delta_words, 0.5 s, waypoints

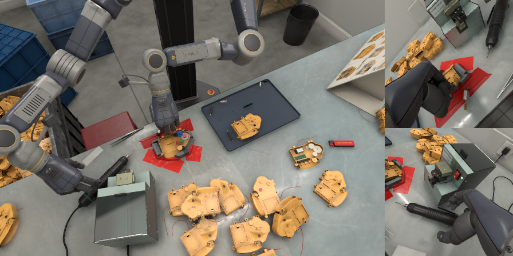R -338 656 235, 12 95 28, 73 10 -68, 60, tips 15 10 124, 23 84 125, 6 85 125, -10 40 66, -21 39 60. L -126 692 409, 0 100 0, -20 0 98, 0, tips 21 -44 80, 18 -48 125, 6 -43 75, -10 -40 66, -22 -39 60. Base. Camera 738, -4 86 51, 100 4 0

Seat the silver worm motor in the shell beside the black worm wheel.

R right 0 open 1t500500500i501501500m500500500r500500500l500500500 L right 13 up 19 near 9 ccw 2t501500500i500499500m500500500r500500500l499500501 B500500500
